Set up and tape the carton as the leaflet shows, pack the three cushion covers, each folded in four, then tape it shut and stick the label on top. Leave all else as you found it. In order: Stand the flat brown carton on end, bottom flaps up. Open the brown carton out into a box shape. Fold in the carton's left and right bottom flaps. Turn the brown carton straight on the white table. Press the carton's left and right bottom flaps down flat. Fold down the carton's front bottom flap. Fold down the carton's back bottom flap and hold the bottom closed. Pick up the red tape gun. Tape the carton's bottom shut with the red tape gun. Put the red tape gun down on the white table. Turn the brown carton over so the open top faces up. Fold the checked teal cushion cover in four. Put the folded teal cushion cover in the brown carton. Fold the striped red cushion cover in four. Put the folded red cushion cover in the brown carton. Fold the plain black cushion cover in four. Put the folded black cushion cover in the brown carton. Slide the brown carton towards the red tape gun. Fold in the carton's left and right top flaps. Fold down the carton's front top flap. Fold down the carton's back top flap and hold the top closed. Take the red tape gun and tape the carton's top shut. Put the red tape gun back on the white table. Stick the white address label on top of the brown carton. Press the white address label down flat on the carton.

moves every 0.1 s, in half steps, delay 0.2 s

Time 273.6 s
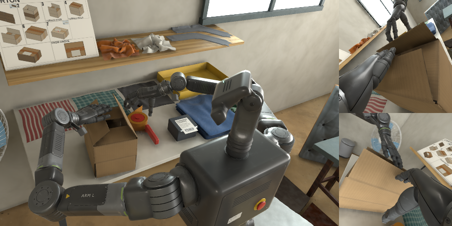C537 R486691505465594495407465488096t515488623i521601626m504606625r488607622l472604602e602660507 L443700480521592533450538423030t555396574i527356597m504347602r482355598l460377585e435681375

R489486508500498498500 L511498461
R489488506500496500500 L514498463
R491490506500498500500 L515500469
R495494505 L513500479
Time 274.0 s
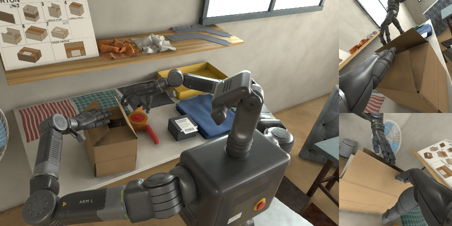C537 R482689507466594495407466486096t515488623i521601626m504606625r488607622l472604602e598660506 L444700472521592532450538423030t555396574i527356597m504347602r482355598l460377585e435681366

L508500490
hold
L504498499
hold
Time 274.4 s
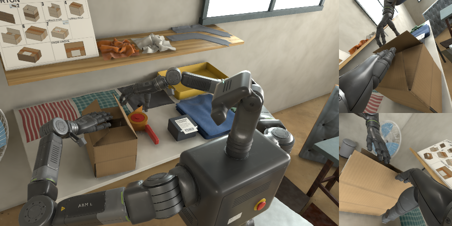C537 R481688508466594494407466485096t515488623i521601626m504606625r488607622l472604602e596660506 L446701468521592532450538422030t555396574i527356597m504347602r482355598l460377585e435680361

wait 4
L504496499
hold
hold
hold
R495502497
R488508492e486496499
R484512491
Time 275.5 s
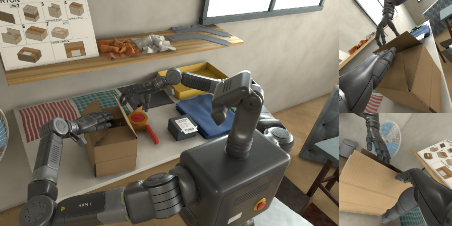C537 R481688508466594494407466485096t515488623i521601626m504606625r488607622l472604602e596660506 L446701468521592532450538423030t555396574i527356597m504347602r482355598l460377585e435680361

R484512491i500505498
R486512490i500506498
R488514492i500507498
R488516492
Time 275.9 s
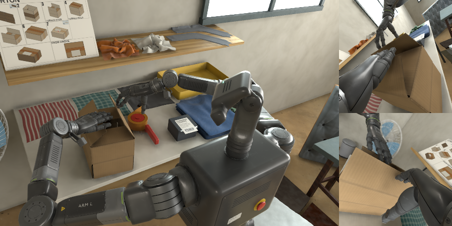C537 R477691506466594494407466485096t515488623i521602625m504606625r488607622l472604602e593660506 L446701468521592532450538422030t555396574i527356597m504347602r482355598l460377585e435680361

R488518492
R491516494i501501500
R491516494i501500500
R491518494i501499501
